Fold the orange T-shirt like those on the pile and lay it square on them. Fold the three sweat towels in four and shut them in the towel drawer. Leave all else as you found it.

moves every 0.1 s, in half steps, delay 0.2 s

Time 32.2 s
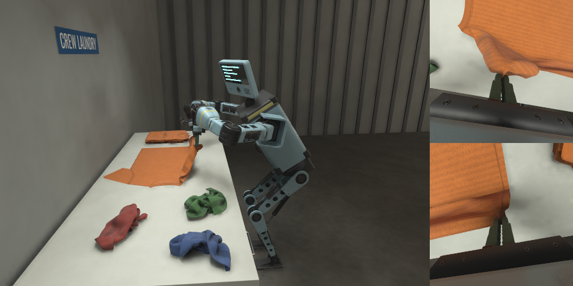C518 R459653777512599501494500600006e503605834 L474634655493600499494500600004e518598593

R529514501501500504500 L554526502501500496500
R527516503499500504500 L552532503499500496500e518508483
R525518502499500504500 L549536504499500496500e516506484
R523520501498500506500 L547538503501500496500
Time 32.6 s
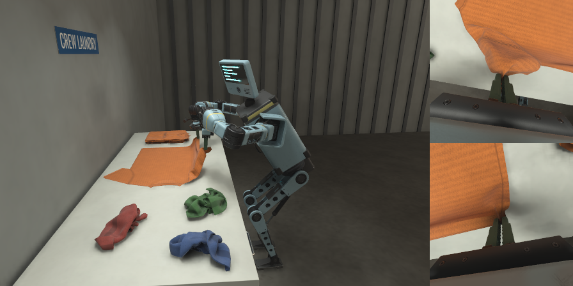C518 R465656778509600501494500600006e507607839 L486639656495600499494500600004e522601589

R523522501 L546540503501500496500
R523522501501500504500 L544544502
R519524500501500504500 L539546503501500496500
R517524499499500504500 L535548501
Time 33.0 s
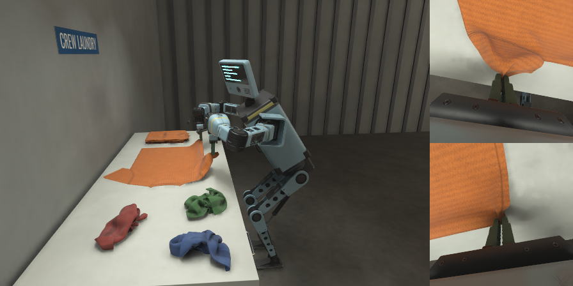C518 R470661778505600500494500600006e510609842 L496649657497600500494500600004e525604586

R516526501 L534552501499500497500
R514528503499500502500 L529554501499500497500
R513528500e509504510 L525554502
R513528500499500502500 L523556501
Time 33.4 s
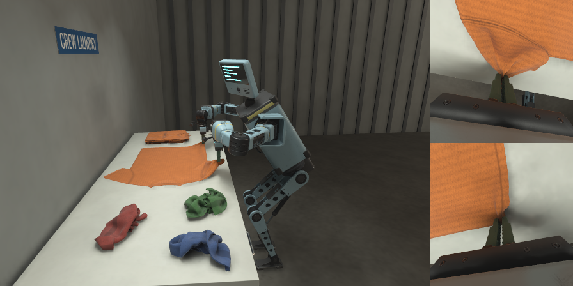C518 R474667778502600500494500600006e512611844 L503660657500600499494501600004e527610585

R508528501 L519554500501500498500
R506524500501500503500 L515544501
R504516499 L508530501e503508499
L504514501
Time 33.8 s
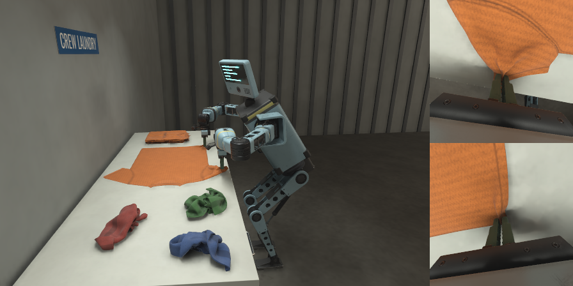C518 R476673778501600500494500600006e513613845 L508671658501600500494500600004e529615584

hold
L500500500
hold
R500502500
R500506500 L502504501
R502508501500500500514 L504510499500500500516
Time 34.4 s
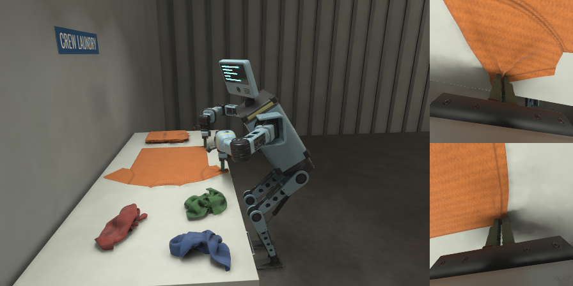C518 R476673778500600500494500600006e513613845 L508673658501600500494500600004e529615584

R502508501
R502506501500500500526 L504504499500500500532
hold
hold
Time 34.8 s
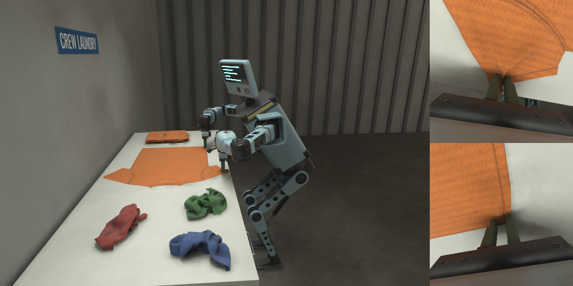C518 R476674778500600500494500600026e513613845 L509674658500600500494500600026e529616584

R499506502
hold
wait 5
R499488502499492497500 L500488500500508500500
R499474502499484497500 L500472500500518500500
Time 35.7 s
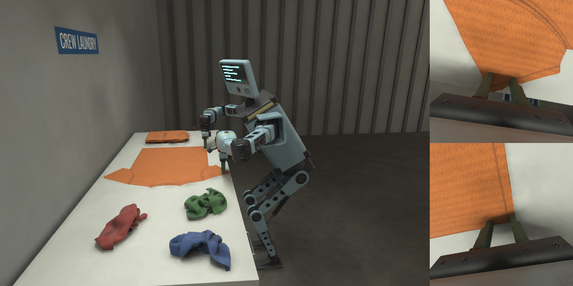C518 R476674778500600500494500600038e514613845 L509674658500600500493500600037e529616584

R500470500500476500500 L498468499500526500500
R501474498500468500500 L498474499500532500500
R500484500500466500500 L500486500500534500500
R499494502500466500500 L500494500498534499500
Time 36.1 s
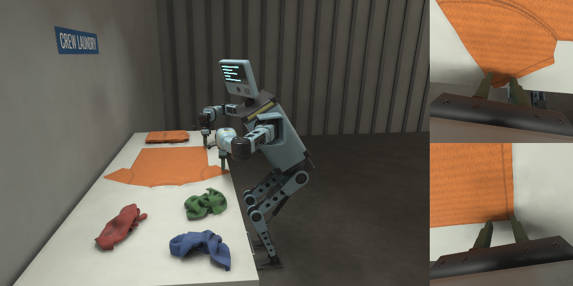C518 R476668778500600500476500597038e514611845 L509668658500600500512500599038e529613583

R499496502500466500500 L500496500500532500500
R498496499500466500500e498492499 L500496500500532500500
R498498499500466500500 L501498498500534500500e499490502
R499498502499468502500 L500498500500534500500
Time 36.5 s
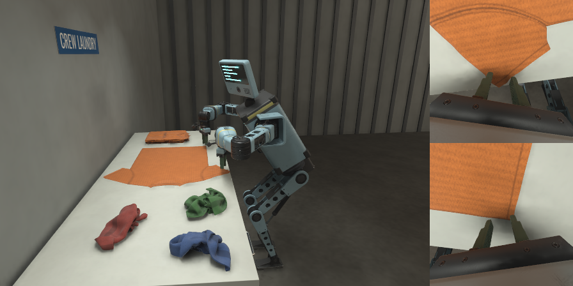C518 R476667778501600500451501587038e514610845 L509667658501600500537500593038e529613584

R499498504499468502500 L500498500500534500500
R499498504502466501500 L500498500500534500500
R497498501502466501500 L501498498500534500500
R497498501500466500497 L501498498500534500497
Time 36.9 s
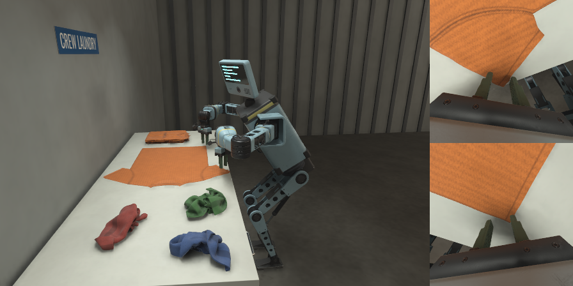C518 R476667779500600500431500572038e514610846 L509666658500600500560500580038e529612583

R497498503500466500500 L501498498500532500500
R497500503500468500500 L501500498500532500500
R497500503500468500500 L503500499500534500500
R496500505500466500500 L501500498500534500500
